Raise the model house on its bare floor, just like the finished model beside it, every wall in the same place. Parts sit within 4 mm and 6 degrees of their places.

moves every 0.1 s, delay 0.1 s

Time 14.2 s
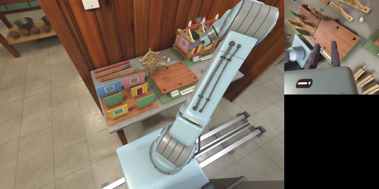C555 R566605403430571503535531588030e566542334

R554504504492519473500
R553504503492518474500
R554506503491518474500
R552512503491518474500
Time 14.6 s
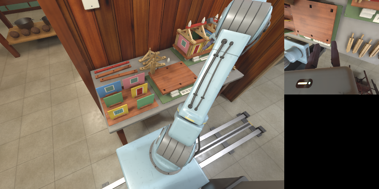C555 R590606404464593507568521570030e563541335

R546524502493516477500
R532537501495511483500
R521547501496507489500
R512550501498504494500
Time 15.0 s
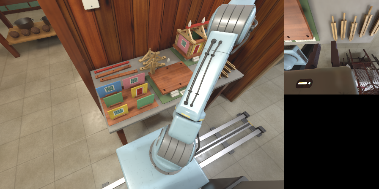C555 R608618405494600502585504552030e561546341

R507550500499502496500e506516513
R504548500499501498500e507516511
R501542500499501499500
R501533500
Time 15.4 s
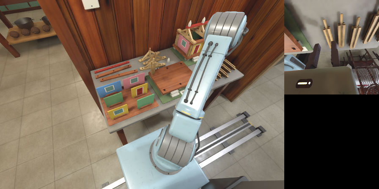C555 R611639405499600500587501549030e563553347

R500521500
R500510500
hold
hold
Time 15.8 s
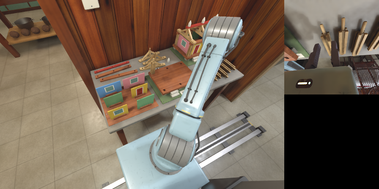C555 R611646405499600500587500549030e564557350

R500500500
R500505500
R500513500501499500500
R499518501
R499519500
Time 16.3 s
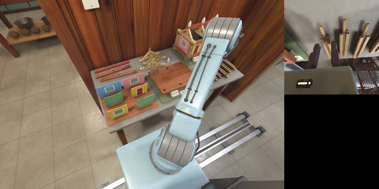C555 R611650405499600501587500550030e565558351

R498515500500500500496
R498507499
R498501498
hold
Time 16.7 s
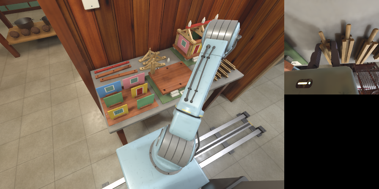C555 R610655405499600501587500550026e565560352

hold
R500499501500500500474
hold
R500500500
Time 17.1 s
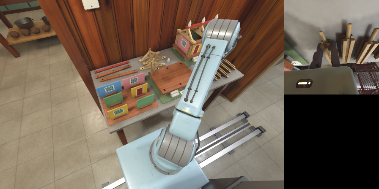C555 R610655405499600501587500550022e565560352

hold
hold
hold
R500488500
R497476501502500501500
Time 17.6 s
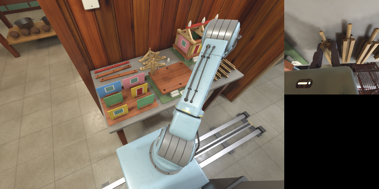C555 R610654405499600501587500550021e565560352

R486465503510501505500
R475460506519501510500
R467458506527501514500
R465463506529501516500
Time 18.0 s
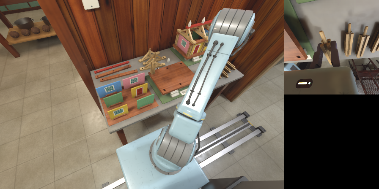C555 R602639407490597521587499549021e564549344

R465467504529501516500e519474450
R466470502528501515500
R467474499526501514500
R468478499524501513500
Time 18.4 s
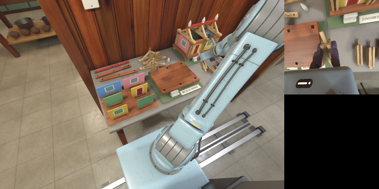C555 R587625408471576558589498546021e570537323

R469482498523501512500
R467485498522500511500e529506473
R465487498521500511500e528510480
R464489497521501511500
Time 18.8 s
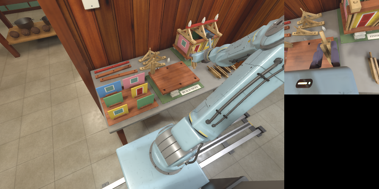C555 R573617407461548579589498545021e580536310

R458492498520501511500e508508506
R453495500520501510500e499508522
R450500502519501509500e502515530
R453507502516501508500
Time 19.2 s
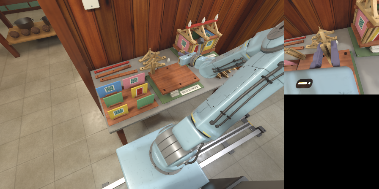C555 R554614407458516589590499543021e584540311

R460512502512501506500
R477514501507500503500
R492513500
R499508500
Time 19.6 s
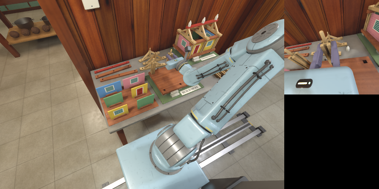C555 R541620407458500591591500542021e588550324

R499502500
hold
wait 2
R501501500
R501502500
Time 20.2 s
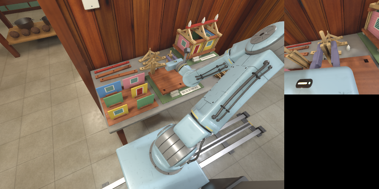C555 R541621407458500591591500542021e589552326

R500503500
R500503500
R500504500
R500505500
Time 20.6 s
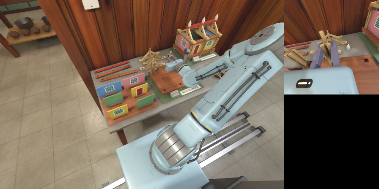C555 R541622407458500591591500542021e589553326

R500507500
R500508500
R500507500e506509503
R500504500
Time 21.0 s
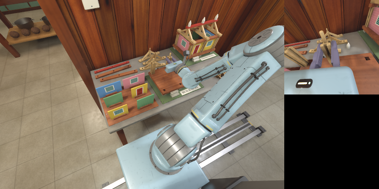C555 R541625407457500590590500543021e591556328

hold
hold
R500501500500501500510
R500501500500501500509
hold
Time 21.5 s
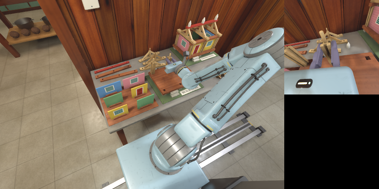C555 R541626407458499591591500542023e592557328

hold
R501500501
R503499501
R505496496
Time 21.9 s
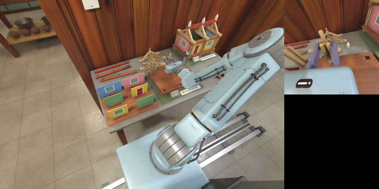C555 R541626407458499591591500542030e592557328

R508490487
R508482483
R506476487
R503479493
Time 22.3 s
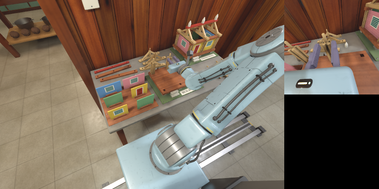C555 R544620402458499591591500542030e591552323

R501490498
hold
hold
hold
hold
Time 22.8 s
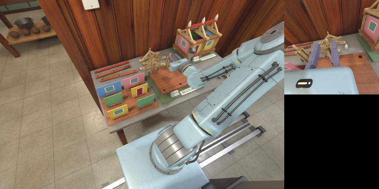C555 R544616401458499591591500542030e588547318

hold
R501500500
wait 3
B500495500
B500484500
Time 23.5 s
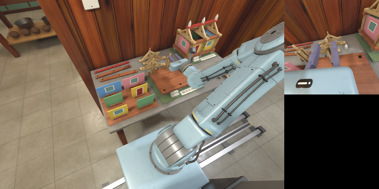C555 R545616401458499591591500542030e588547318

R501500501 B500469500
Re503502498 B500456500
B500450500
B500453500
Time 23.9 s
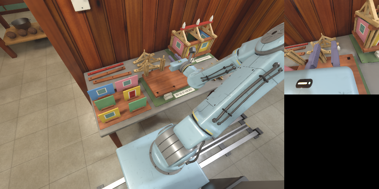C555 R545616401458499591591500542030e586547317

B500464500
B500479500
hold
hold
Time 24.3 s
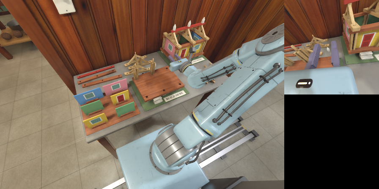C555 R544616401458499591591500542030e588547318

hold
hold
hold
R505498500496500498500
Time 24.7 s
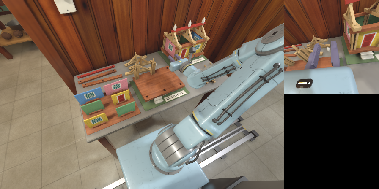C555 R545616401458499591591500542030e589547318

R512497501490500495500
R520502501482500492500
R528509502476499489500
R530513501475500489500
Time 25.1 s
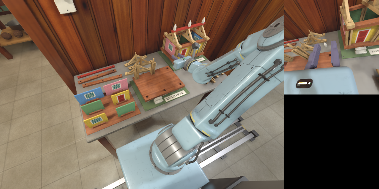C555 R551616402459520589591500542030e582539313

R528514500477501490500e488489490
R524513500479500490500e492493495
R524513500480500491500e487494504
R523513500481501492500e479493512
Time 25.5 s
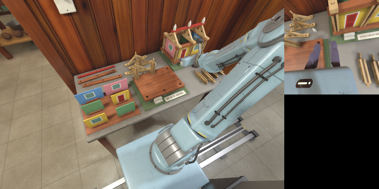C555 R563622402464554576590500543030e576533309

R522513499482501492500e474495518
R522514498481500492500e473497523
R523515498480500491500e475501526
R525516498480501491500
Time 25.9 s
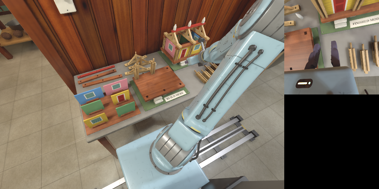C555 R573628402473577558591500542030e566531317

R527519498478501490500
R529521498476500489500
R530523497475500489500
R532526496473501488500
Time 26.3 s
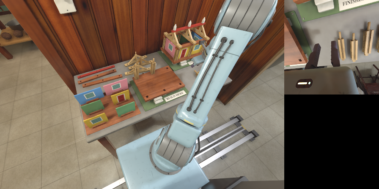C555 R585636401486594530591500542030e558535330

R527525497477501489500
R518522498484500493500
R509515498492500497500
R504508499496500498500
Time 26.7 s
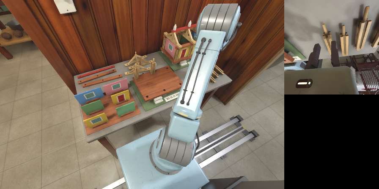C555 R595645400499600502591500541030e554546346

hold
hold
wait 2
R499500500
R498500499
